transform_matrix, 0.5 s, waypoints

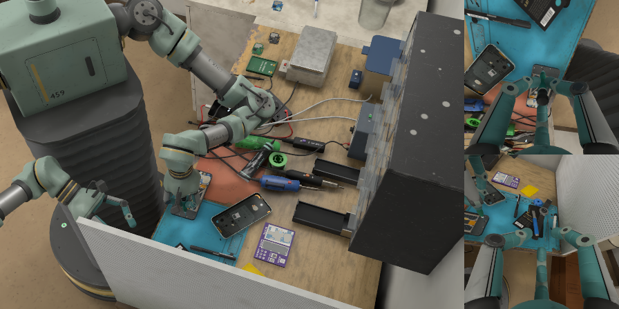R 411 -30 142, 71 50 -50, 49 -86 -15, 36, tips 0 -26 146, 23 13 147, -22 12 146. L 377 149 94, 1 0 -100, -8 -100 0, 7, tips 0 14 146, 10 -5 147, -8 -3 146. Base. Camera 1015 -79 1259, -50 29 -82, 48 87 1
right matrix: 0.504 0.494 0.708 0.411 0.142 -0.857 0.496 -0.030 0.852 -0.149 -0.502 0.142; gripper: 0.036; thumb: 0.000 -0.026 0.146; index: 0.023 0.013 0.147; middle: -0.022 0.012 0.146
left matrix: 0.997 -0.077 0.006 0.377 -0.077 -0.997 0.001 0.149 0.005 -0.002 -1.000 0.094; gripper: 0.007; thumb: 0.000 0.014 0.146; index: 0.010 -0.005 0.147; middle: -0.008 -0.003 0.146
base: 0.000 0.000 0.000

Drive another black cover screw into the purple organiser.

right matrix: 0.505 0.494 0.708 0.411 0.143 -0.857 0.496 -0.030 0.851 -0.149 -0.503 0.141; thumb: 0.000 -0.025 0.146; index: 0.022 0.013 0.146
left matrix: 0.395 0.919 -0.002 0.373 0.919 -0.395 0.001 0.149 0.001 -0.002 -1.000 0.091; gripper: 0.035; thumb: 0.000 -0.020 0.122; index: -0.021 0.018 0.117; middle: 0.021 0.019 0.117
